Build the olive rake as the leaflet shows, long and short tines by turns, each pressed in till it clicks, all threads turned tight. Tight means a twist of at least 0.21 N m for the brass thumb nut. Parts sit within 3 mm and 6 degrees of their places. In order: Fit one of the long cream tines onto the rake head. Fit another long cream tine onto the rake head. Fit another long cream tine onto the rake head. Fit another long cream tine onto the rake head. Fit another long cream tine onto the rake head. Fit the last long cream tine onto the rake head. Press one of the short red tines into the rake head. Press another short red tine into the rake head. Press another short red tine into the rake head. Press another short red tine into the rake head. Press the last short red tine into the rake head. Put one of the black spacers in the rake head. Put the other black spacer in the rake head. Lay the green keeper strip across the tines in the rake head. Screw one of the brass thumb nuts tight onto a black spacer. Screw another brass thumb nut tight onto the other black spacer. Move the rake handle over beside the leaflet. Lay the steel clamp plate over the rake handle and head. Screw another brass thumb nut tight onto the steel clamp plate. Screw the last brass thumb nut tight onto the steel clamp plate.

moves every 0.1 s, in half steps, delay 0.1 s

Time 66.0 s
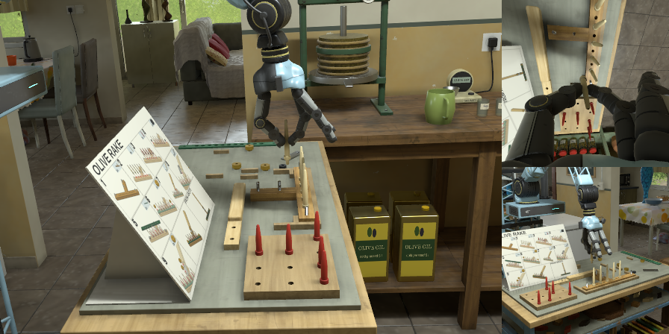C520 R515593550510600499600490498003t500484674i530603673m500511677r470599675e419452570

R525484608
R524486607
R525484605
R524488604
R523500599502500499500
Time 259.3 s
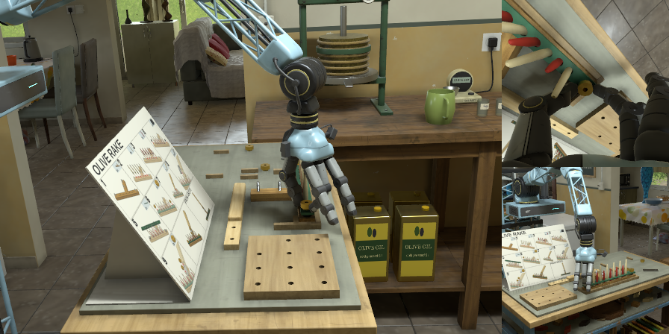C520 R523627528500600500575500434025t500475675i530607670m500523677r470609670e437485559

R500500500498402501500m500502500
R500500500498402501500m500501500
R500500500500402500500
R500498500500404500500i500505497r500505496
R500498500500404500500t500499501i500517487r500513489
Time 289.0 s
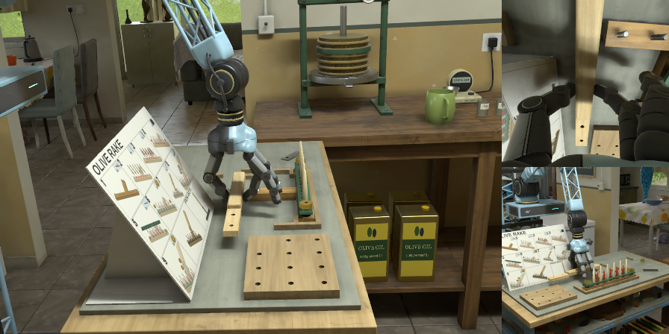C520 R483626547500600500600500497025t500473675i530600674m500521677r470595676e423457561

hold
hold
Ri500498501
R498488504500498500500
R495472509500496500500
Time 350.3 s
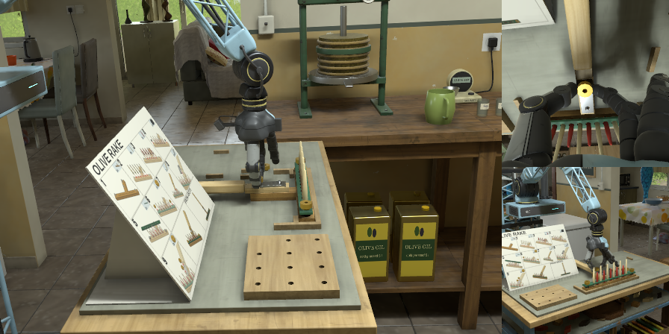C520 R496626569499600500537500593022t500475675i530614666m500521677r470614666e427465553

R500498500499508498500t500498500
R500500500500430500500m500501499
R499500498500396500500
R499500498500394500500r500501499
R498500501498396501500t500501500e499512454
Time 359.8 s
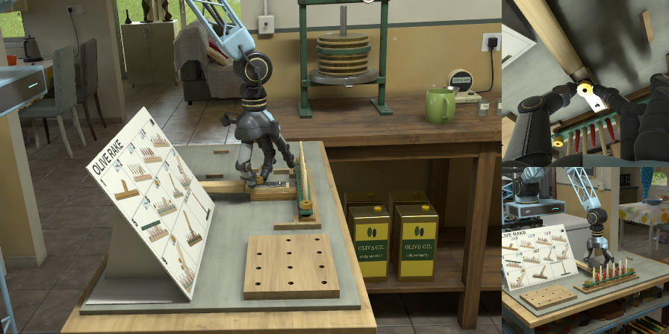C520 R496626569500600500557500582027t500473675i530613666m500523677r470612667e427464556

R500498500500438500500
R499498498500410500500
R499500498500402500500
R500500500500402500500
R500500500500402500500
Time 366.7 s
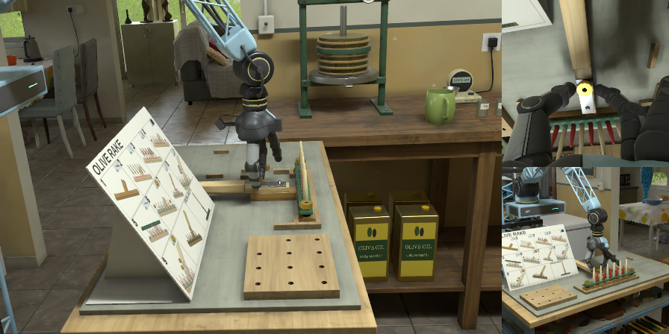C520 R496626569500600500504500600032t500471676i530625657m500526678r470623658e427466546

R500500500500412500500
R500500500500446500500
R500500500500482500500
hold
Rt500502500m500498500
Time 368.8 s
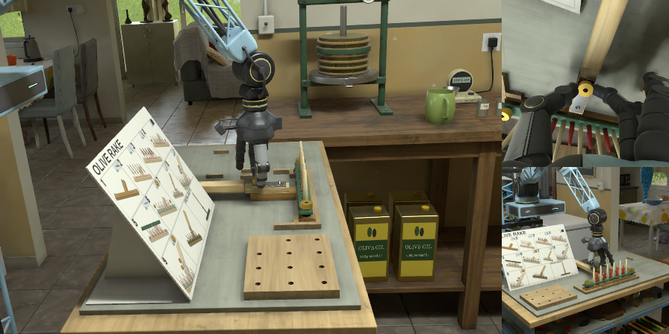C520 R497626569500600500480500598019t500478675i530602673m500520677r470602673e427467544

R498498501499536498500i500495502
R498498501499528498500
hold
hold
R498498501500530500500
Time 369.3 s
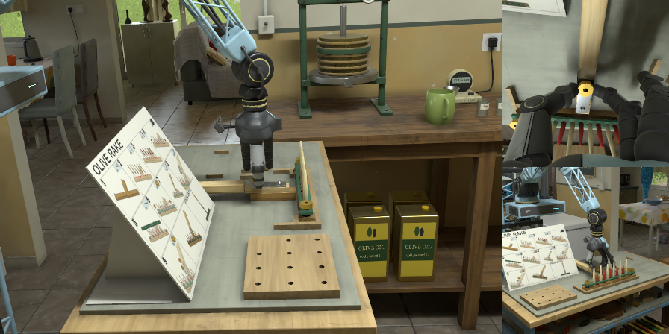C520 R497626569500600500499500600019t500478675i530596676m500520677r470600675e427466547

R498498501500556500500
R500498503500542500500
R500498503500516500500
hold
hold
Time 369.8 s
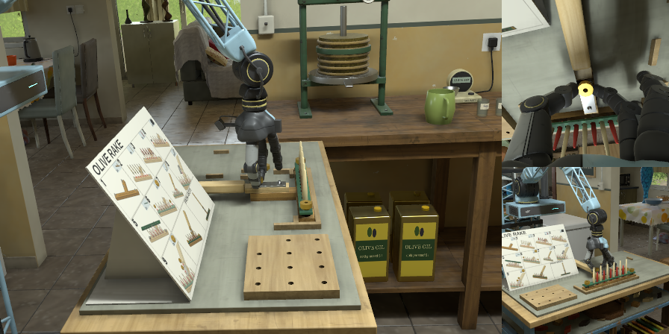C520 R496626569500600500527500596019t500478675i530596676m500520677r470600675e427465551

R501498502500520500500
R501498502500538500500
R500498503500530500500
hold
R501498502
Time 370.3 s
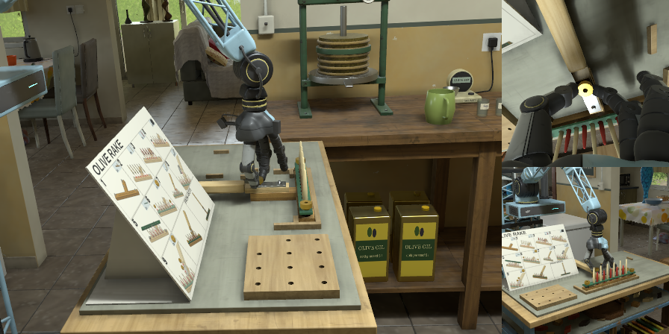C520 R496626569500600500544500590019t500478675i530596676m500520677r470600675e427465553

hold
R501498502499504498500
R501498502499516498500
R501498502500528500500
R503498500500522500500
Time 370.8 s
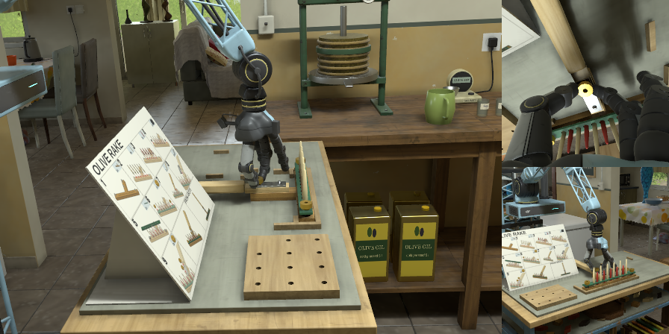C520 R496626569500600500551500586019t500477675i530596676m500520677r470600675e427464555

hold
hold
Rt500524490i500499501m500464482
Rt500508497i500499500m500487495
Rt500499500i500501500m500501500
Ri500501500
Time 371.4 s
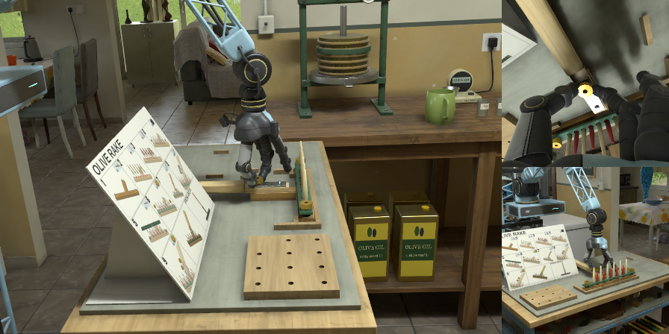C520 R496626569500600501556499583020t500477675i530595676m500520677r470600675e427464555

R503498500m500501500
Rt500500499m500501500
Rt500498500i500499500m500503500
hold
Rt500499500m500502500
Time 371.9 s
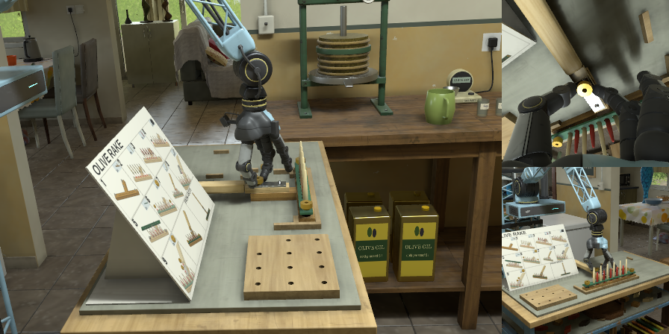C520 R497626569500600500557500583026t500473675i530596676m500523678r470600675e427464555

Rt500499499
hold
Rt500500499
Rt500501500
Rt500500501i500513493m500501500r500511493
Ri500516491r500513491
R500500500500494500500r500512492
R500500500498462501500i500511493m500501500r500510493
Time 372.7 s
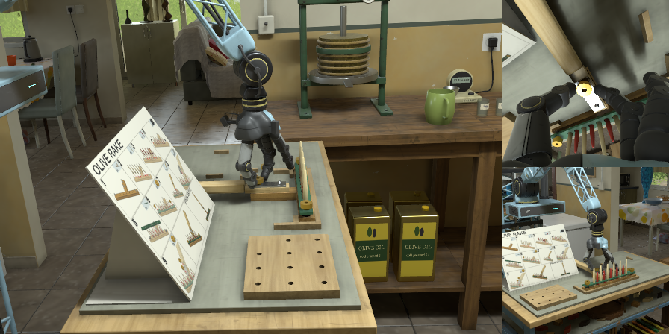C520 R497626569500600500555500583029t500472675i530609669m500525678r470611668e427464555

R499500498498426501500t500499500i500511492r500510493
R499500498500410500500i500511492m500501500r500509493
R499498498500408500500r500506495
R500500500500408500500i500505496r500504496
R500502500500408500500i500503497r500503497
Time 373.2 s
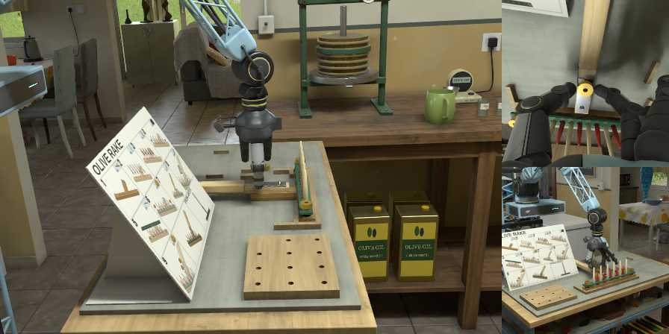C520 R496625569500600500479500598031t500472675i530622659m500526678r470622659e427467544

R499502498500408500500r500503498
R499498498500416500500i500502498
R500500500500448500500
R500500500500482500500
hold
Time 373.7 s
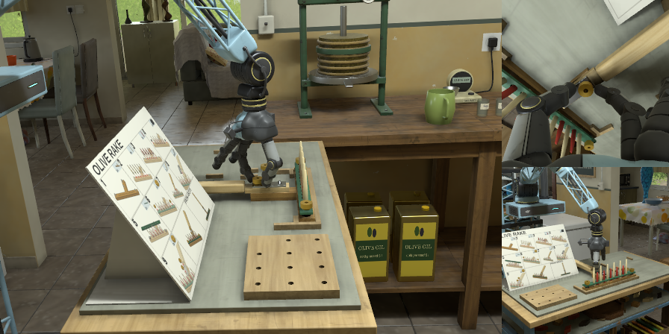C520 R496626569500600500428500570031t500471675i530624657m500526678r470625657e427470535

Rt500501500m500499500
Rt500504500m500496500
hold
Rt500504500m500496500
R498500501t500502500m500496499
Rt500512496i500496504m500481493r500497502
Rt500524490i500493505m500465483r500494505
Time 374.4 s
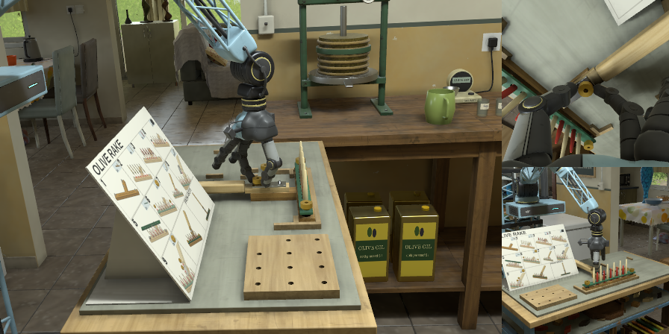C520 R496625569500600500429500570026t500474676i530624657m500522678r470624658e427470536

Rt500532484i500493506m500454473r500491507
R501500502500504500500i500492506r500492506
R503500500500530500500i500492506r500495504
R504500502502552499500i500492506r500498501
R504500502502540499500t500529486i500492505
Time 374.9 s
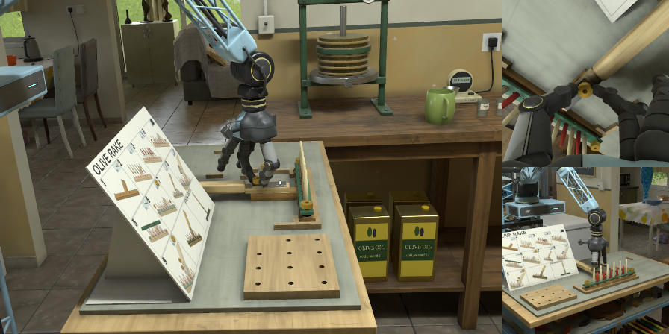C520 R496626569500600500445500584021t500477674i530612667m500521677r470608670e427469538

Ri500492505r500499500
Ri500492505r500502499
Ri500492505
Rt500522491i500495503m500465482r500504498
Rt500508498i500501499m500487496r500499500
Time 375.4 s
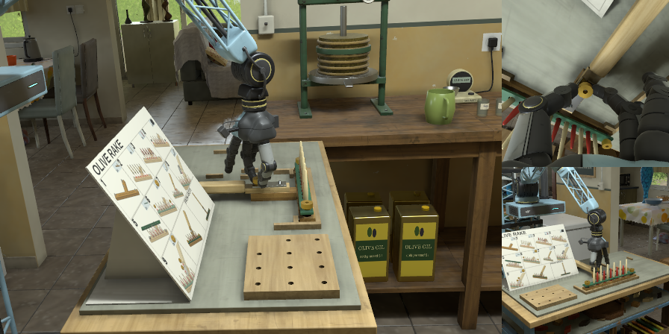C520 R496626569499600501450499587021t500477674i530601674m500521677r470606671e427469538

Rt500499500i500505497m500500501r500497502
R501498502m500501500r500497502
Rt500499500r500499501
Rm500501499
Rt500499500i500503498m500502500r500502498
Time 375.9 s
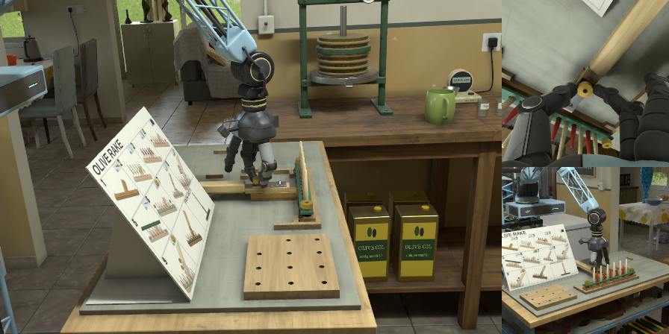C520 R496626569500600500451500587025t500474675i530606671m500523678r470604673e427469539

hold
Rm500501500
hold
hold
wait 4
R500500500500494500500
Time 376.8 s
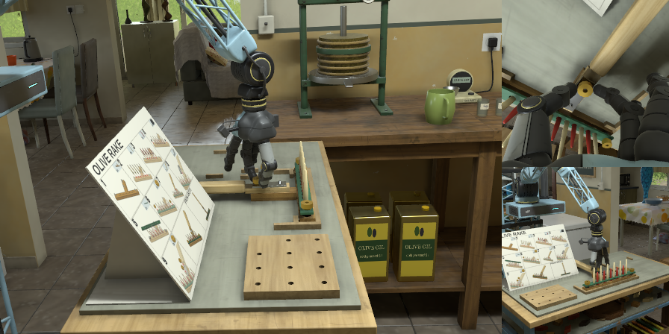C520 R496626569500600500451500587028t500473675i530608669m500524677r470600675e427469539

R501500502500490500500t500499501i500516488m500500501r500522484
R501500502500492500500t500503501m500496501r500525482
hold
Rm500495500
Rt500501500m500498499
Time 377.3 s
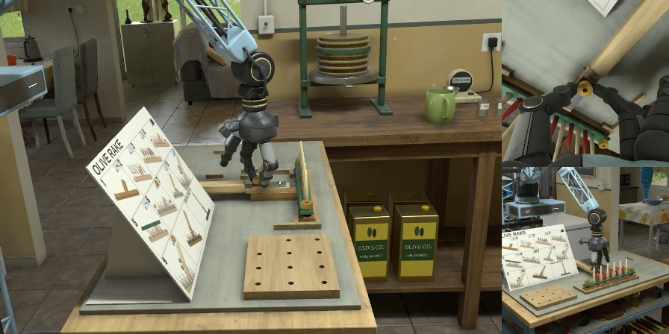C520 R497626569500600500446500584024t500475676i530624658m500522679r470622660e427469538

Rt500512496i500497502m500480492r500501499
Rt500524490i500493506m500463481r500496503
Rt500532484i500492506m500452471r500492506
R500498500500506500500i500492506r500491507
R500498500500532500500t500532484i500492506m500453471r500494505
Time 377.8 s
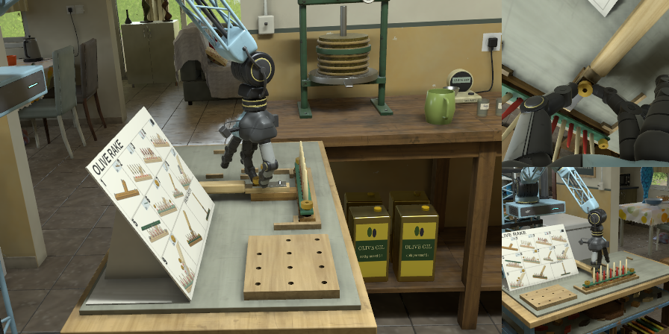C520 R497626569500600500447500585020t500477675i530616663m500520678r470612667e427469539

R500498500500554500500i500492505r500497502
R500498500500542500500i500492505m500453472
Ri500492505r500499501
Ri500492505r500497502
Ri500492505r500496502
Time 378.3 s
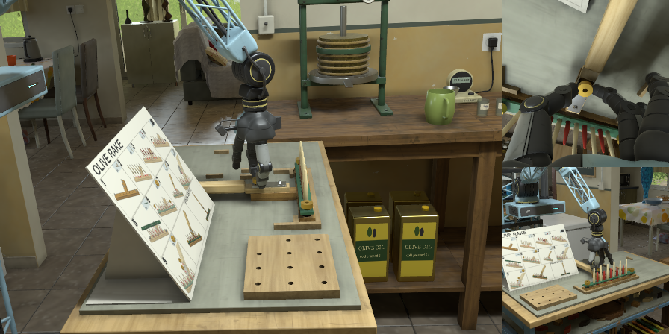C520 R497626569500600501471499596019t500477675i530605671m500520677r470609670e427468542

Ri500491504r500498501
Ri500492504r500498501
R500498500499510498500r500496502
R500498500499528498500
R500498500500530500500
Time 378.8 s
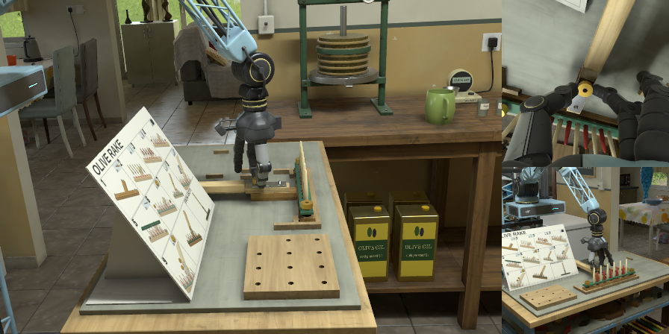C520 R497626569500600500480500598020t500477675i530595676m500520677r470603673e427467544

R500498500500516500500r500496502
R498498501
hold
Rr500497501
Rt500517494m500474489r500499500
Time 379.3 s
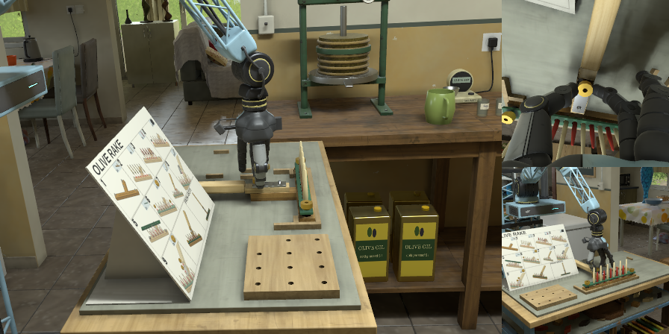C520 R497626569500600500486500599020t500477675i530595676m500520678r470598675e427467545

Rt500499500m500499500r500501499
Rm500500501
Rm500501500
Rt500500499r500501500
R500500500m500500499
Rt500497499m500502499
Rm500503499
hold
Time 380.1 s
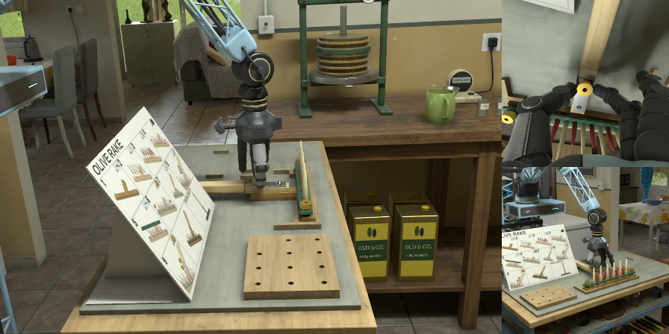C520 R497626569500600500486500599028t500473675i530595676m500524678r470600674e427467545

Rt500499500i500507497r500506497
Rt500500501i500517491r500515491
Rt500500501i500520489m500501501r500519487
Ri500516490r500516488
Ri500512491
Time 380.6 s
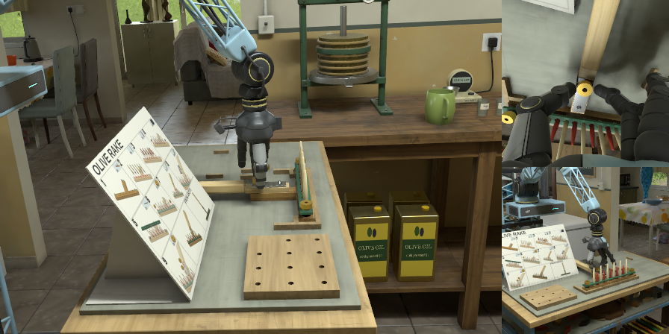C520 R497626569500600500487500599031t500472675i530614666m500526678r470617663e427467545

Rr500507494
R500500500500484500500
R497498500500454500500i500505495r500503497
R497498500498432501500
R499498498498424501500i500504497r500501499
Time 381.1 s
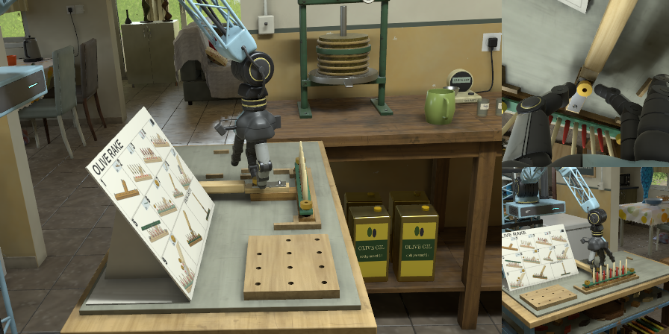C520 R496625569500600500458500591031t500472675i530616664m500526678r470624658e427468541

R500500500500440500500
R499500498500472500500
Ri500505496
Ri500505496
Rt500503501i500505495m500496500
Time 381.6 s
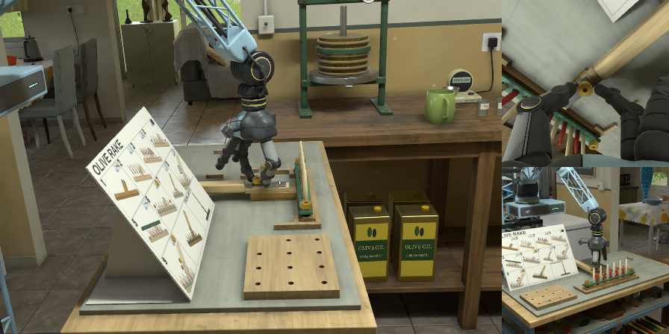C520 R496625569500600500435500576031t500472675i530621660m500526678r470624657e427469537

Rt500504501i500503497m500494500
R500500500t500504500
Rt500506500m500494500
Rt500507497i500503497m500490496r500499501
Rt500519492i500499500m500471487r500495504
Rt500530485i500496503m500456474r500493506
Rt500533483i500494505m500453471r500492506
